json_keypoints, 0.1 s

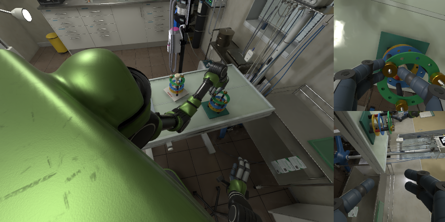R 408 -72 197, 90 40 -17, 16 7 99, 49, tips 0 -34 145, 12 33 146, -12 33 146. L 690 295 170, 0 0 -100, 97 -25 0, 19, tips 0 21 145, 12 -15 147, -12 -15 147. Base. Head 52 57. Camera 76 56 812, 34 43 -84, 79 -62 0
{"right": {"points": [299.8, -120.6, 217.8, 402.2, -74.3, 163.3, 413.1, -69.8, 231.6], "thumb": [0.0, -33.6, 145.2], "index": [11.5, 32.8, 146.4], "middle": [-11.5, 32.8, 146.4]}, "left": {"points": [690.4, 294.4, 290.1, 709.3, 290.1, 170.1, 671.5, 299.8, 170.1], "thumb": [0.0, 21.2, 145.4], "index": [11.5, -15.5, 146.8], "middle": [-11.5, -14.5, 146.5]}, "base": [0.0, 0.0, 0.000], "head": [0.907, 0.987]}

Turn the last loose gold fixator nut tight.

{"right": {"points": [300.1, -120.9, 217.8, 402.5, -74.6, 163.2, 413.3, -70.1, 231.5], "thumb": [0.0, -33.8, 145.2], "index": [11.5, 33.1, 146.4], "middle": [-11.5, 33.1, 146.4]}, "left": {"points": [690.6, 295.3, 290.2, 697.9, 288.5, 170.2, 683.6, 302.8, 170.2], "thumb": [0.0, 11.1, 142.4], "index": [11.5, -7.5, 143.8], "middle": [-11.5, -9.5, 144.5]}, "base": [0.2, 0.0, 0.000], "head": [0.906, 0.987]}
